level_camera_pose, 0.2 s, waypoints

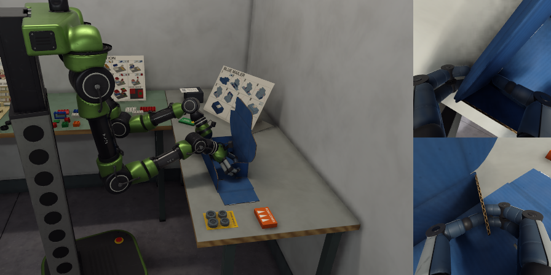R 168 784 1207, 74 62 -24, -32 2 -95, 0, tips 0 -3 125, 12 10 129, -12 12 130. L 21 787 1378, 9 99 12, 72 2 -70, 33, tips 0 25 129, 12 -26 131, -12 -24 130. Base. Camera 1613, 2 46 89, 100 -4 0
R542696552574562476468502405000t500500500i500500500m500500500 L505697595509599512572502430033t500500500i500500500m500500500 B500500500

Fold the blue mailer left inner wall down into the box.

R541700551573564475468501405000t500511493i500489494m500487493 L503700597509599513572503430030t500498500i500503500
